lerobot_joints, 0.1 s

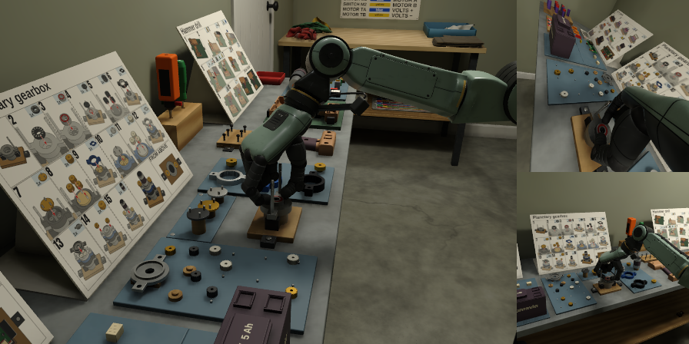R joints 18 4 101 23 -76 -38, 573 -62 40, 0 1 -100, 94 35 0, 11, tips 23 34 130, 24 75 131, 8 54 76, -14 51 67. Torso joints 766. Camera 753 659 437, -19 -89 -42, -98 21 0
{"j1.pos": 18.0, "j2.pos": 4.1, "j3.pos": 100.7, "j4.pos": 23.1, "j5.pos": -75.8, "j6.pos": -38.1, "grip.pos": 9, "thumb_x.pos": 22.9, "thumb_y.pos": 34.3, "thumb_z.pos": 129.7, "index_x.pos": 24.0, "index_y.pos": 74.5, "index_z.pos": 131.0, "middle_x.pos": 8.0, "middle_y.pos": 54.0, "middle_z.pos": 76.0, "ring_x.pos": -13.5, "ring_y.pos": 51.5, "ring_z.pos": 67.2, "t1.pos": 766.0}

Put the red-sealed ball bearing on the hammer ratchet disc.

{"j1.pos": 18.0, "j2.pos": 4.1, "j3.pos": 100.7, "j4.pos": 23.1, "j5.pos": -75.9, "j6.pos": -38.0, "grip.pos": 0, "thumb_x.pos": 22.6, "thumb_y.pos": 42.6, "thumb_z.pos": 125.9, "index_x.pos": 25.6, "index_y.pos": 65.2, "index_z.pos": 126.9, "middle_x.pos": 8.0, "middle_y.pos": 53.3, "middle_z.pos": 75.8, "ring_x.pos": -13.5, "ring_y.pos": 50.6, "ring_z.pos": 67.8, "t1.pos": 765.9}
